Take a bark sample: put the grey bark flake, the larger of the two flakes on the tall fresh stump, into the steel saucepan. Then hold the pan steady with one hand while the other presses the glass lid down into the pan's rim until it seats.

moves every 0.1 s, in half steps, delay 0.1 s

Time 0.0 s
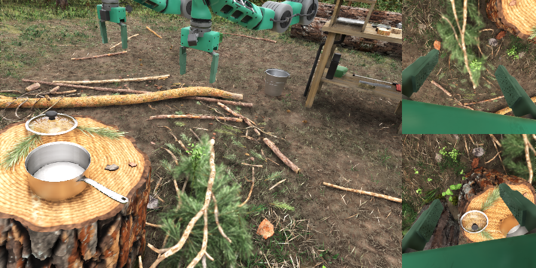C533 R414577530500600500586500449104e485541586 L502578455500600500414500551104e573535514

hold
B500500504
B500499513
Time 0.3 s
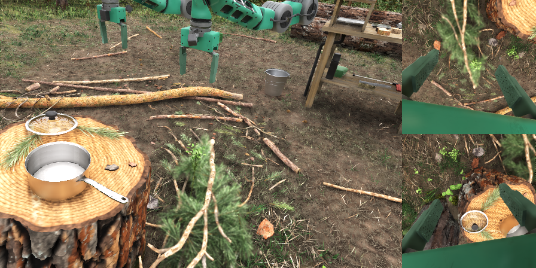C533 R414577530500600500586500449104e485541586 L502578455500600500414500551104e573535514

B501498526
B501497539
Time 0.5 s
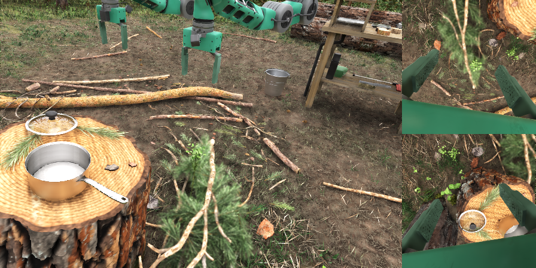C533 R414577528500600500587500450104e484541585 L504578454500600500413500549104e573535515

B501496550
B501495559
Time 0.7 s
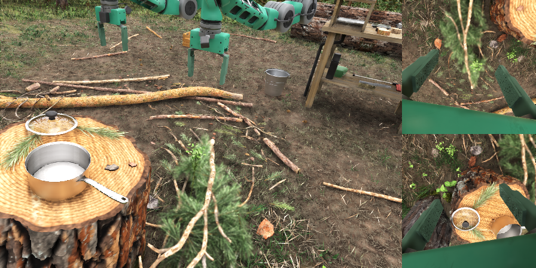C533 R416577518500600500590500457104e482541582 L512578451500600500410500543104e576535516

B502494566
B502494572
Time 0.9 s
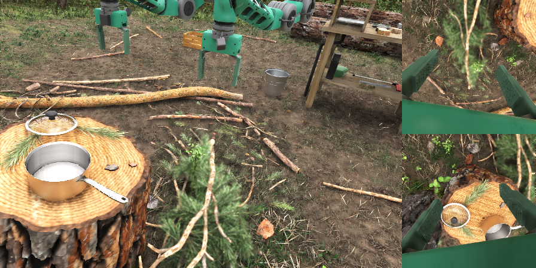C533 R420577506500600500594500466104e480541576 L522578449500600500406500534104e579535519

B502494574
B502494574
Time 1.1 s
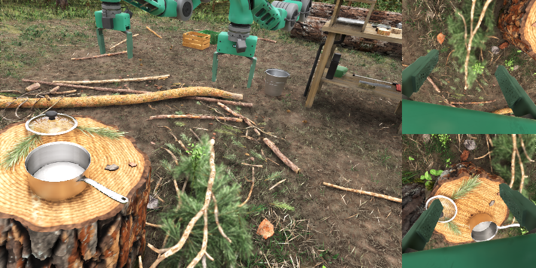C533 R426577493500600500597500477104e478541569 L533578447500600500403500523104e582535524

B502494572
B502494568
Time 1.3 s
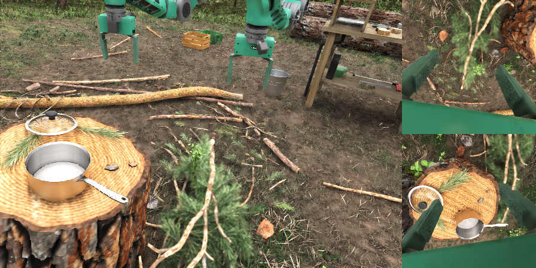C533 R434577480500600500599500488104e476541562 L546578446500600500401500512104e585535528

B501495560
B501496552
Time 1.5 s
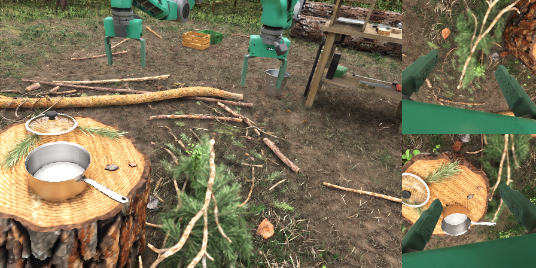C533 R440577471500600500600500496104e476541554 L554578447500600500400500504104e588535533

B501497541
B501498530
